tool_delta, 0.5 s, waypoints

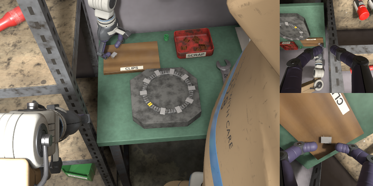R -145 860 749, 1 100 0, -58 0 -82, 31, tips 0 -24 130, 0 23 130. L -190 607 340, -4 83 56, -100 0 -7, 14, tips 0 15 146, 0 -15 147. Base. Camera 896, -5 83 55, 100 6 0

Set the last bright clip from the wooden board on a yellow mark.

R499500502500500499501t500500500i500500500 L500500500500500501501t500500500i500500500 B500500500
